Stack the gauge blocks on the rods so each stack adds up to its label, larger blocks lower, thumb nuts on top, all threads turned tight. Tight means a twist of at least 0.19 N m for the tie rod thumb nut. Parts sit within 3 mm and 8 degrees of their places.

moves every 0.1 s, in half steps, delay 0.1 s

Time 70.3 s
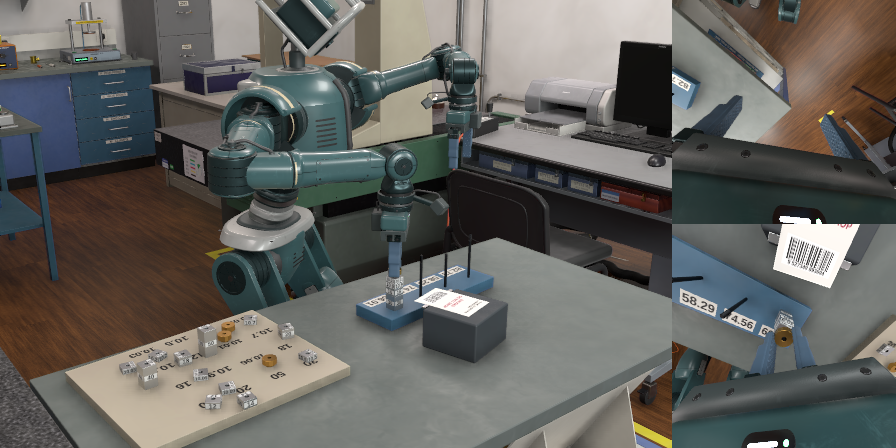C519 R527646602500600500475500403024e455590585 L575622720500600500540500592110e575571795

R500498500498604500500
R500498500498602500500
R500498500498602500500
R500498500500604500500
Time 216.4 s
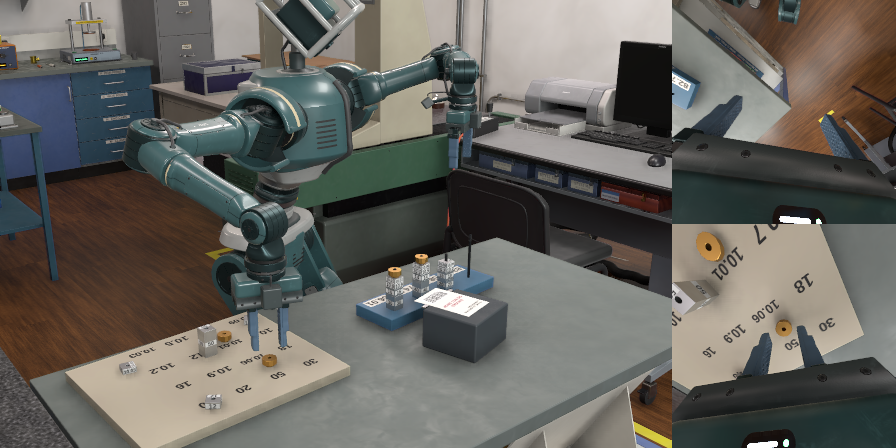C519 R471658550500600500595500530036e416582598 L575622720500600500540500592110e575571795

R500518498
R502530498
R502536500
R500528500
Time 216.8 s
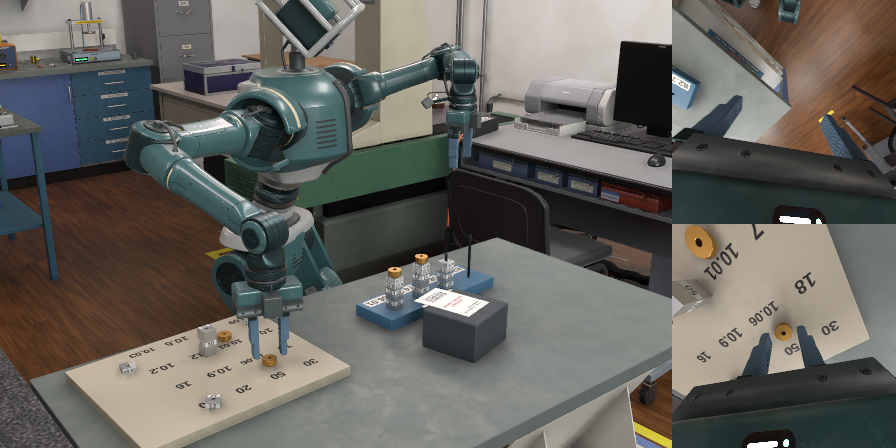C519 R471663550500600500595500530036e417582597 L575622720500600500540500592110e575571795

R498516500
hold
hold
R502500500500500500484
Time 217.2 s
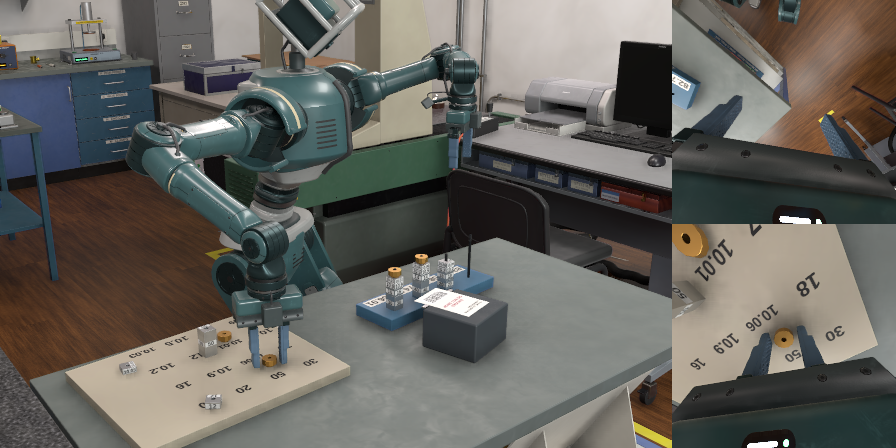C519 R471666550500600500595500530036e418583596 L575622720500600500540500592110e575571795

hold
R500502500
hold
hold
hold
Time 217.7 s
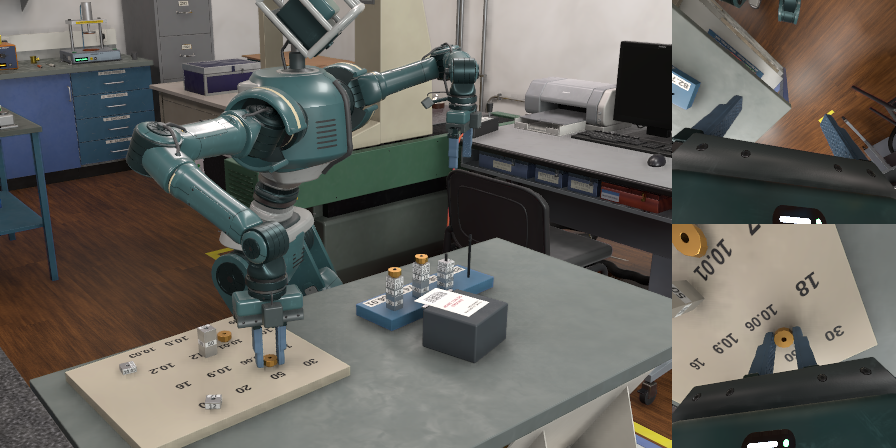C519 R471666550500600500595500530025e419583596 L575622720500600500540500592110e575571795

R500488500
R503472503e491506504
R518450514e489502507
R533436529500498500500
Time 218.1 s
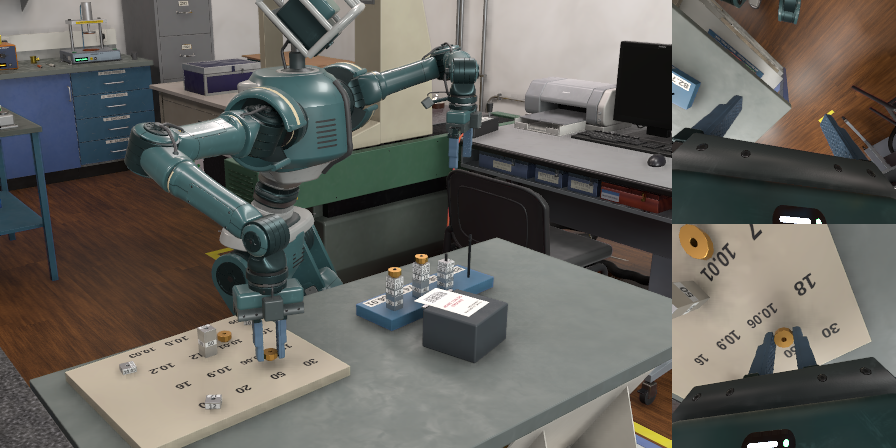C519 R471662551500600500595500530025e418583597 L575622720500600500540500592110e575571795

R547440547500494502500
R562452558500488500500
R570466564502480500500
R572472566502476500500
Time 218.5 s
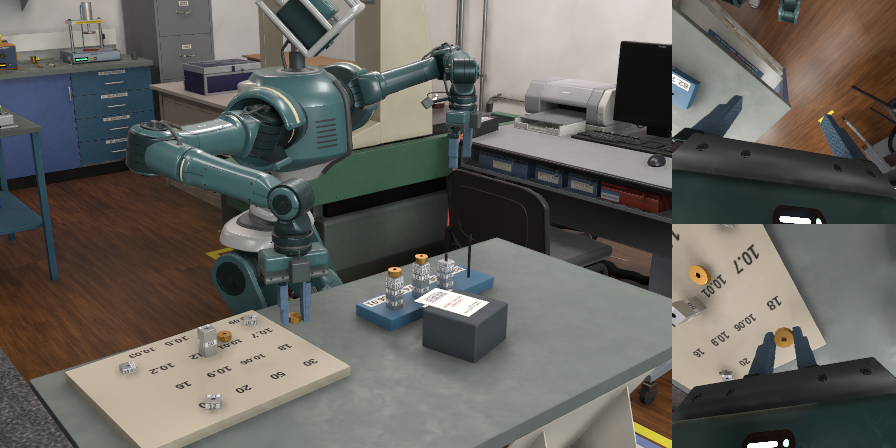C519 R483650562500600499593500536025e417583597 L575622720500600500540500592110e575571795

R575478567500474500500
R575480569500472500500
R575482569502472500500
R575482567502472500500
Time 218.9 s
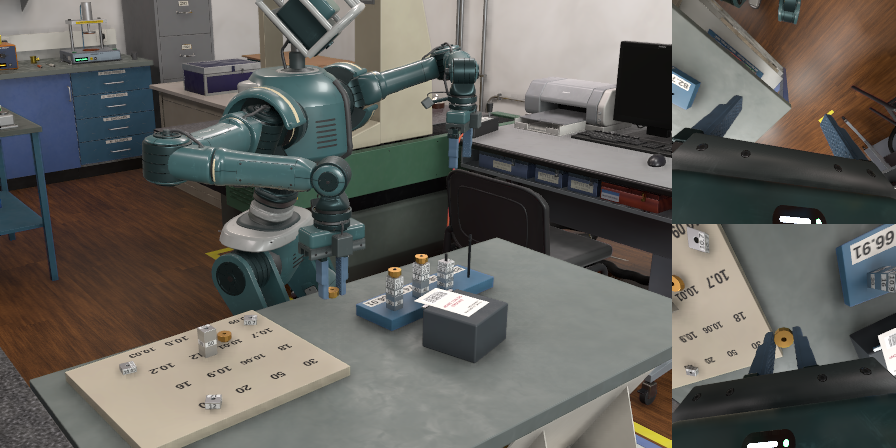C519 R500644576500600500584500555025e425586592 L575622720500600500540500592110e575571795

R575480567500472500500
R575480569500472498500
R575482569502474498500
R573482568502474500500e585514485
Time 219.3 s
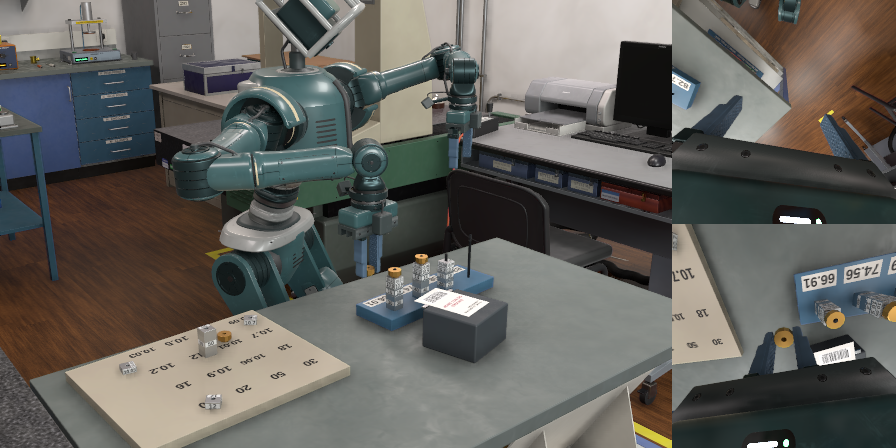C519 R516640591500600500570500571025e440591587 L575622720500600500540500592110e575571795

R573480568500472500500
R575480567500472500500
R575482569502472500500
R575480569502472500500
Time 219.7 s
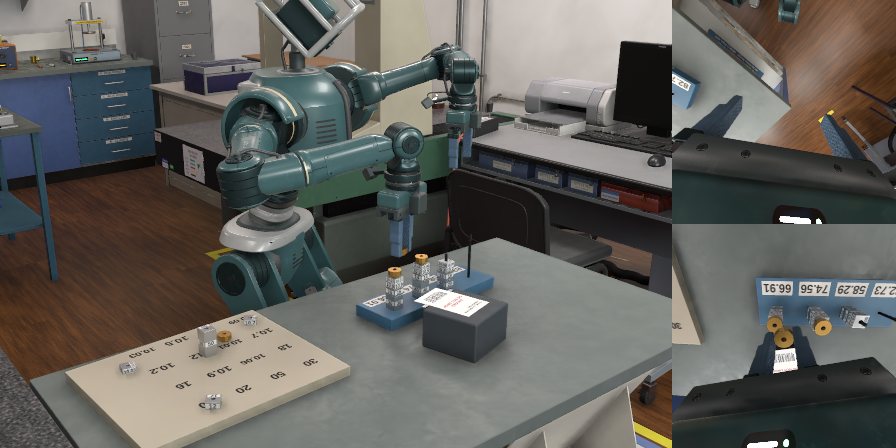C519 R533636606500600500554500584025e460595585 L575622720500600500540500592110e575571795

R575482567500474500500
R572486566500474498500
R563492560500472498500
R552498550500474500500
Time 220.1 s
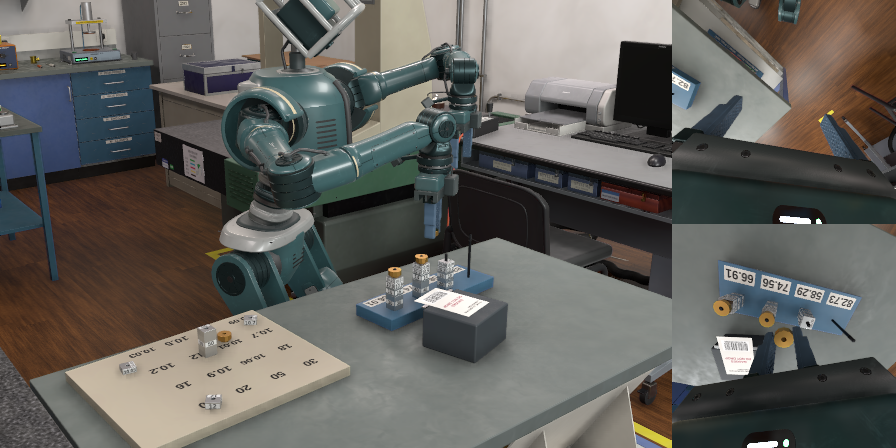C519 R549632621500600500535500594025e481596588 L575622720500600500540500592110e575571795

R534506533502480500500
R518510516502486498500
R508508506
R502502502500498500500
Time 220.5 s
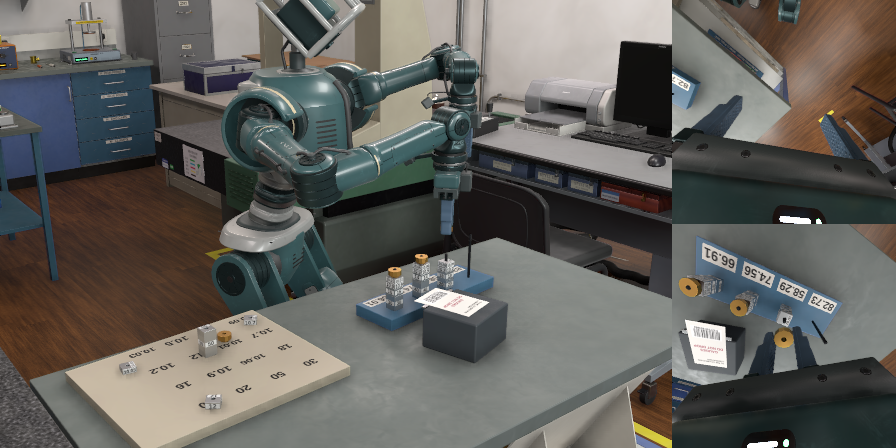C519 R555634627500600500522500598025e491597592 L575622720500600500540500592110e575571795

R500500500
hold
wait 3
R500508500
R498520500
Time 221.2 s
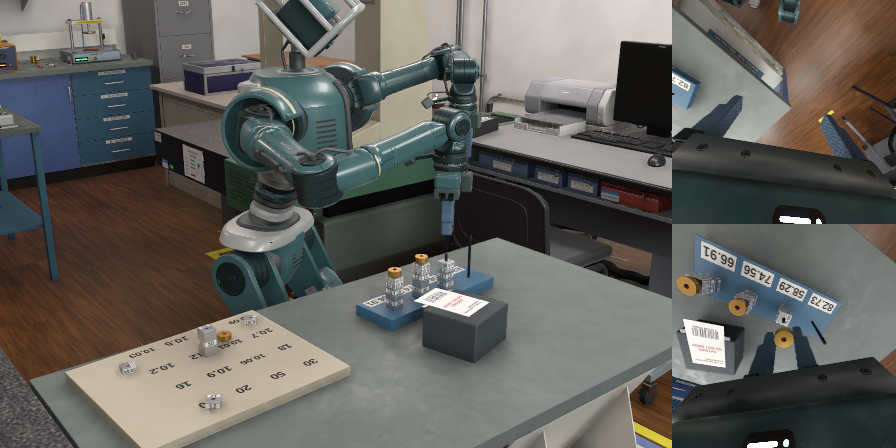C519 R556634627500600500522500598025e492597592 L575622720500600500540500592110e575571795

R498532500
R500540500
R500538500
R500532500
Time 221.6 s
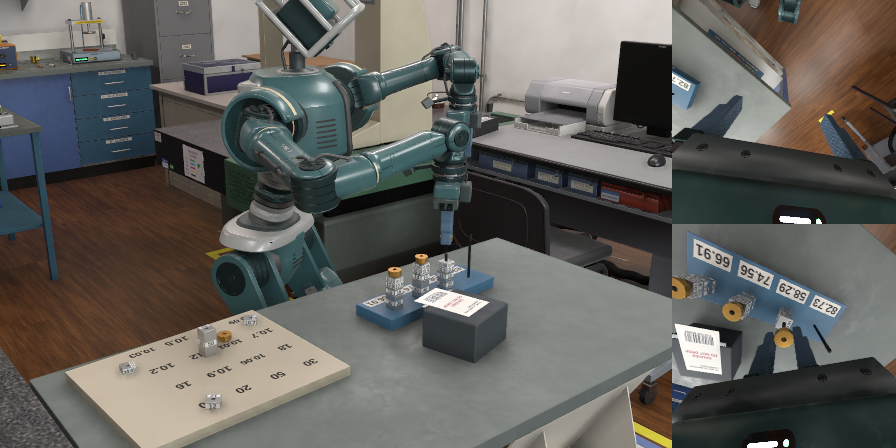C519 R555640627500600500522500598025e491600592 L575622720500600500540500592110e575571795

R500522500
R500512502
hold
hold
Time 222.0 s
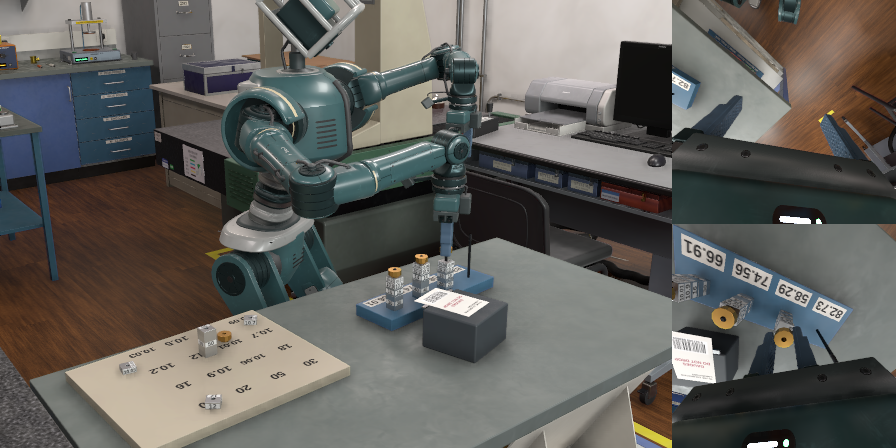C519 R555645627500600500522500598025e490602592 L575622720500600500540500592110e575571795

R500508500
R500514500
R500514500
R500508500
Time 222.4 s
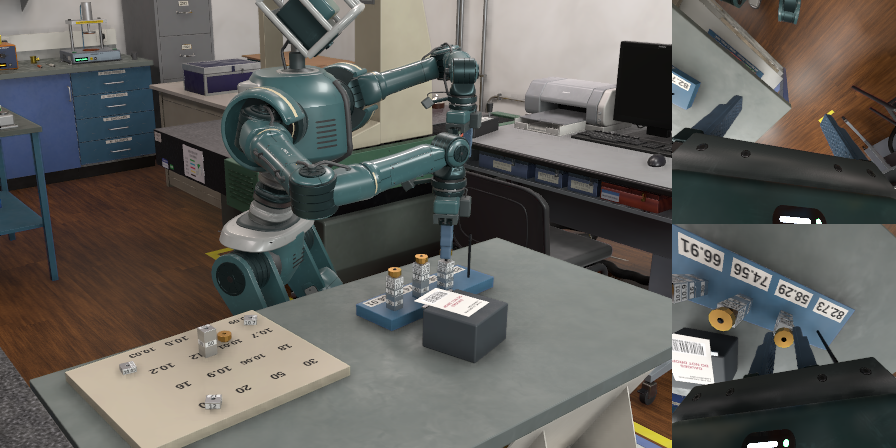C519 R556647627500600500521500598025e490602592 L575622720500600500540500592110e575571795

hold
hold
R500502502
hold
R500504502
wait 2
R500504502500546500504
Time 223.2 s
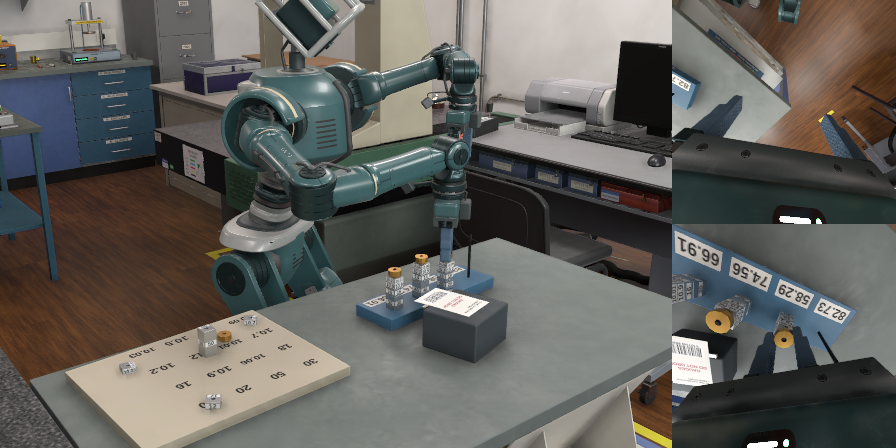C519 R556648627500600500522500598025e490603592 L575622720500600500540500592110e575571795

R500504502500592500500
R500504502500608500500
R500504502500608500500
R500504502500610500500
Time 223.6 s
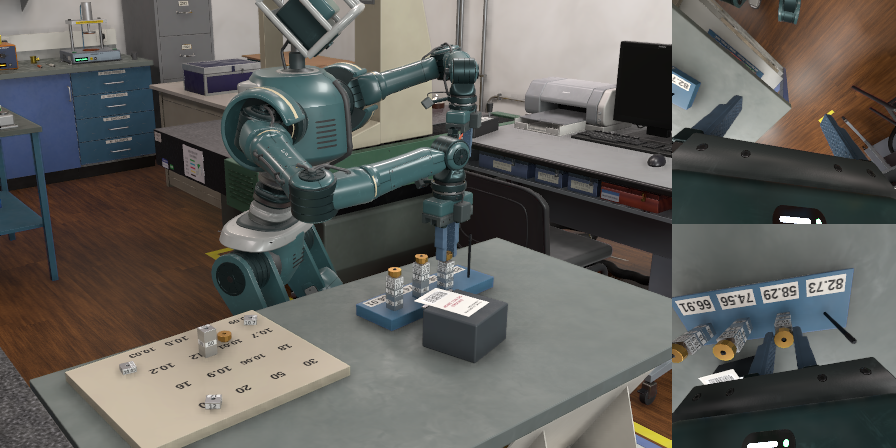C519 R556648627500600500576500565025e490604593 L575622720500600500540500592110e575571795

R500504502500610502500
R500504502500610502500
R500502502500610500500
R500502500500610500500e498504500
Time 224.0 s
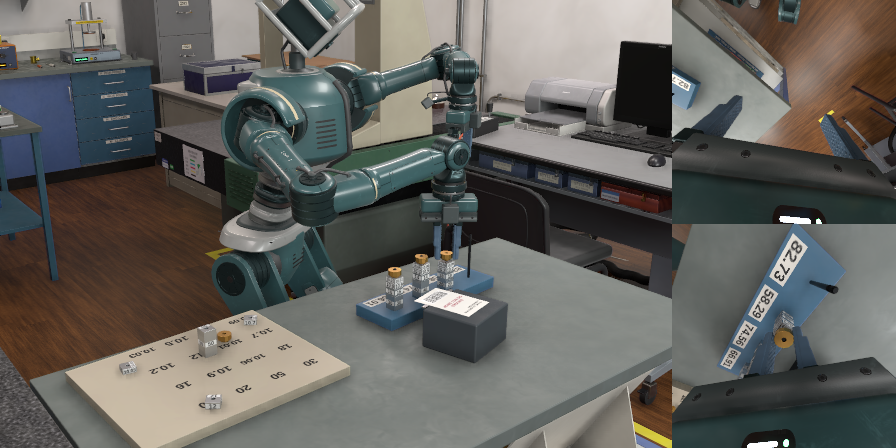C519 R556648627500600500599500489025e490606593 L575622720500600500540500592110e575571795

R500502500500610500500
R500502500500610500500
R500502502500608500500
R500502502500608500500
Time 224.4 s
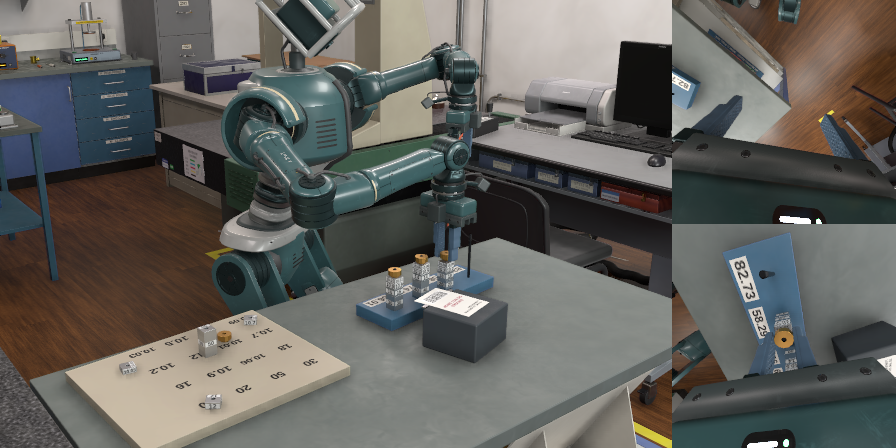C519 R556648627500600500559500420025e490607593 L575622720500600500540500592110e575571795

R500502500500610502500
R500502500500610502500
R500502500500608500500
R500502500500608500500
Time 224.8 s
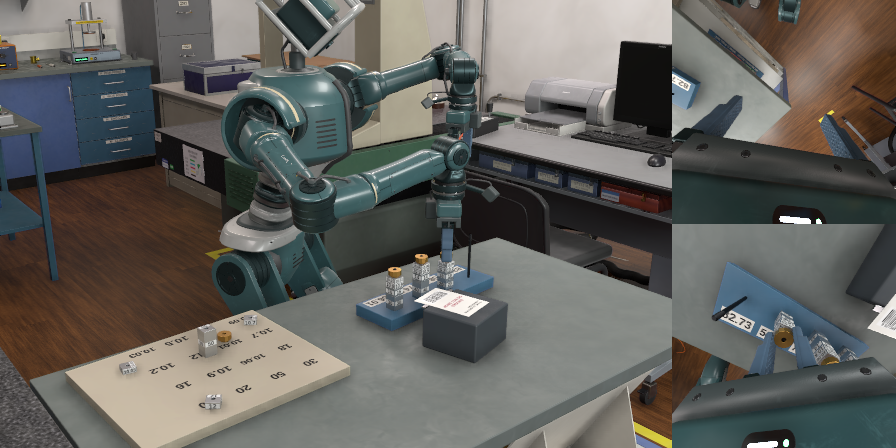C519 R556648627500600500481500402025e490609594 L575622720500600500540500592110e575571795

R500502500500610500500e500494498
R500502500500610502500e501484496
R500502500500608502500
R500502500500608500500
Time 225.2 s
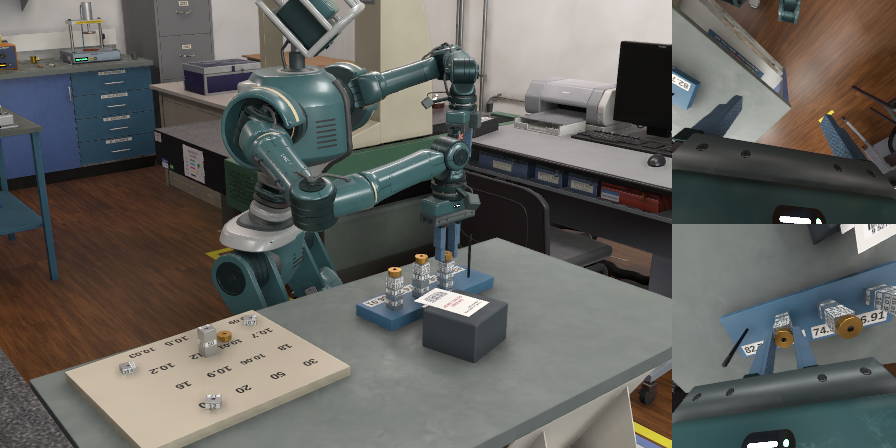C519 R556648627500600500415500447025e490608594 L575622720500600500540500592110e575571795

R500502500500610500500
R500502500500610502500
R500502500500608502500
R500502500500608502500
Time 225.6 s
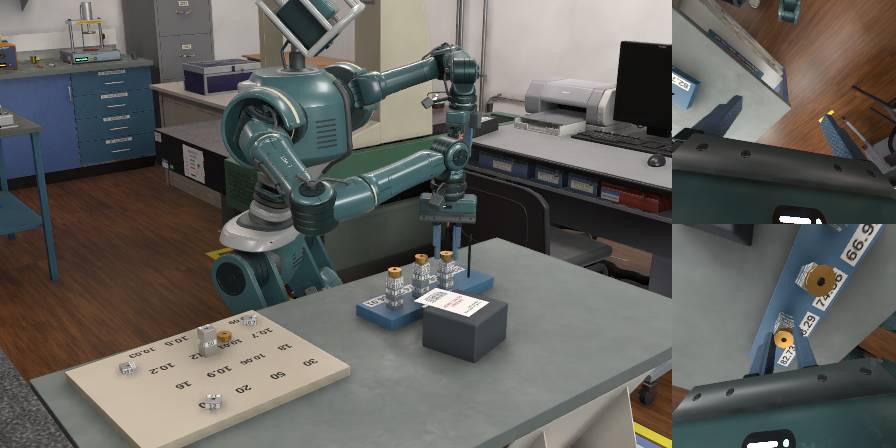C519 R556648627500600500404500526025e490610594 L575622720500600500540500592110e575571795

R500502500500602502507
R500502500500564502500
R500502500500518500510
R500502500500462500507
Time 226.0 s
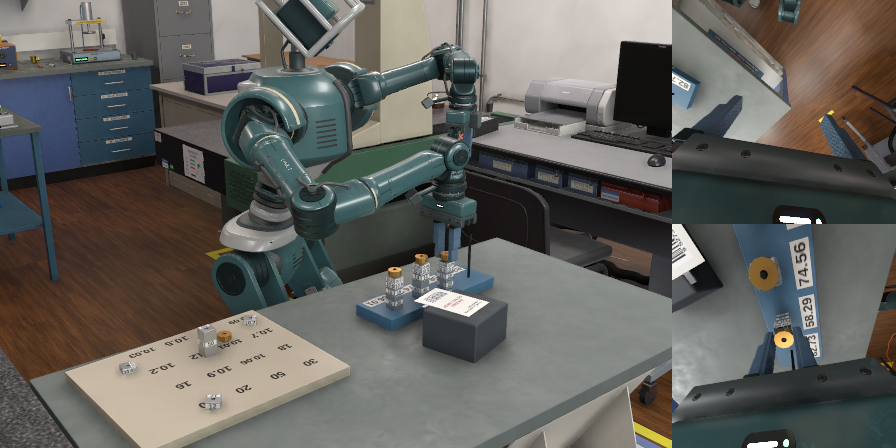C519 R556648627500600500434500575029e490612595 L575622720500600500540500592110e575571795

R500500500500418500500
R500498500500400500500
R500498500500396500500
R500500500500396500500
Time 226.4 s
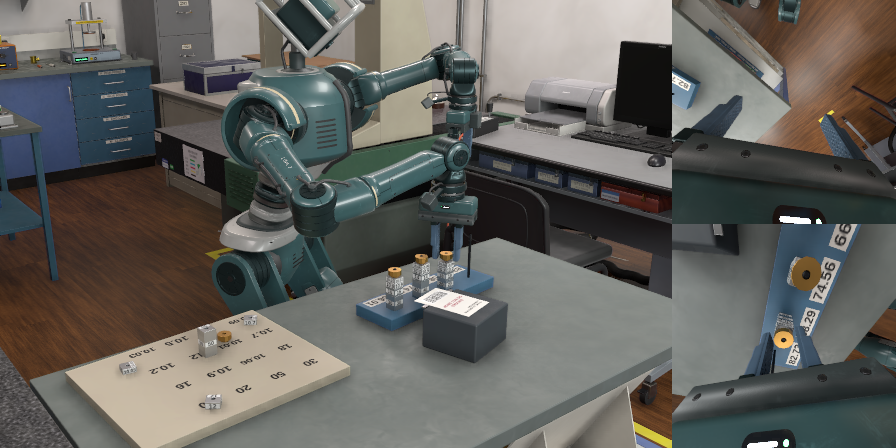C519 R556648627500600500403500525032e490611595 L575622720500600500540500592110e575571795

R500500500500396500500
R500500500502396498500
R500500500502398498500
R500500500500398500500
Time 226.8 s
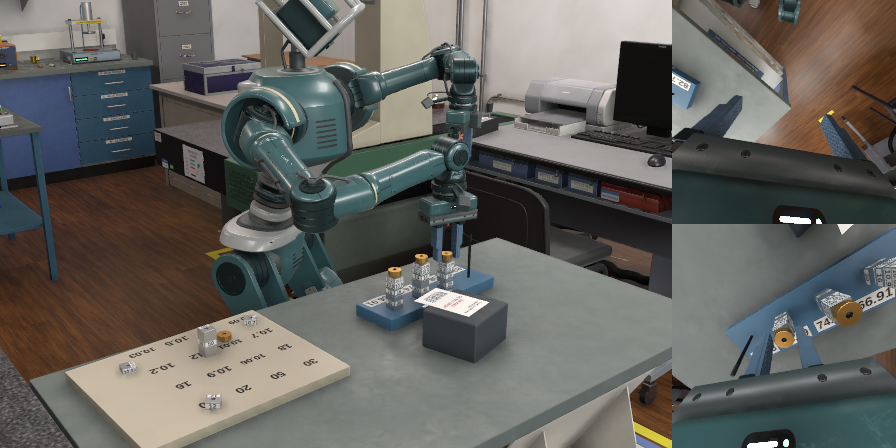C519 R556648627500600500414500449032e490609594 L575622720500600500540500592110e575571795

R500500500500396500500
R500500500500396500500
R500500500500396498500
R500500500502396498500
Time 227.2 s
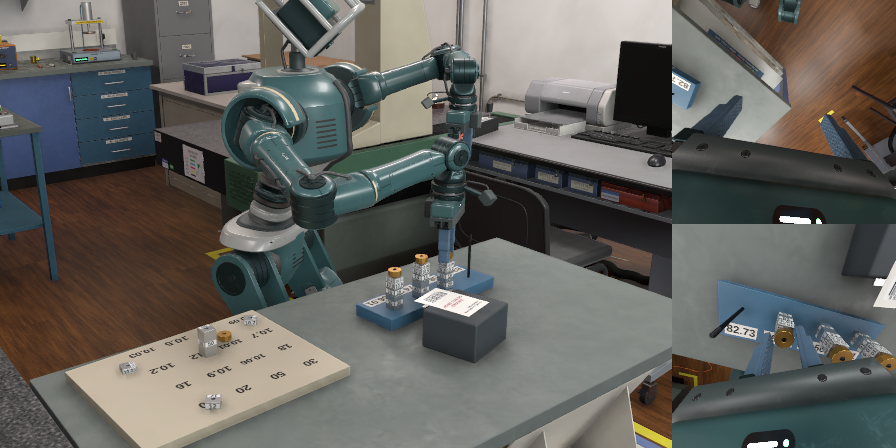C519 R556648627500600500475500403032e490607594 L575622720500600500540500592110e575571795

R500500500500396500500
R500500500500398500500
R500500500500398500500
R500500500500396500500
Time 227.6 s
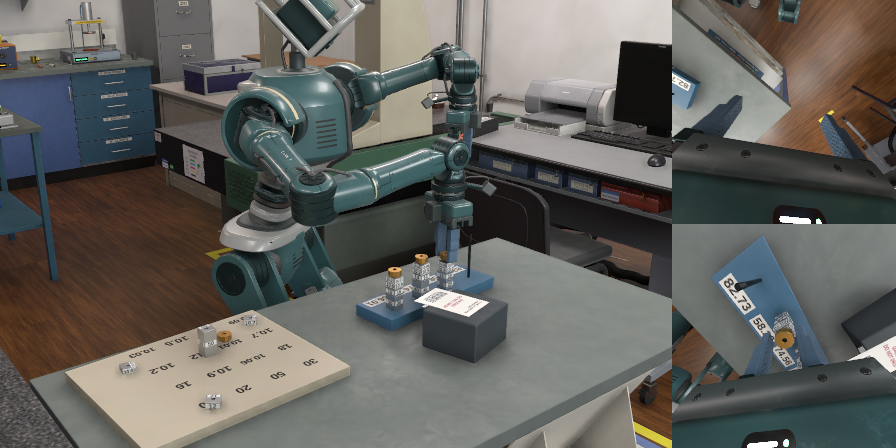C519 R556648627500600500550500413032e490606593 L575622720500600500540500592110e575571795

R500500500502396500500
R500500500502396500500
R500500500500396498500
R500500500500396498500
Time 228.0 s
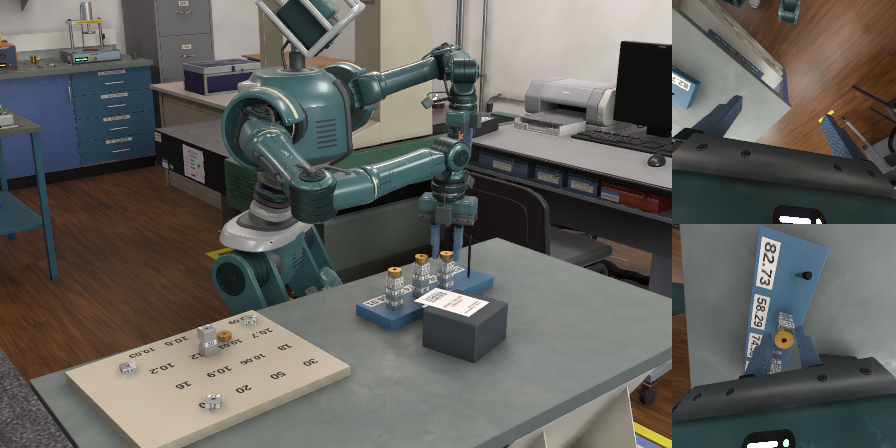C519 R556648627500600500597500475032e490604593 L575622720500600500540500592110e575571795

R500500500500396500500
R500500500500398500500
R500500500500398500500
R500500500500396500500
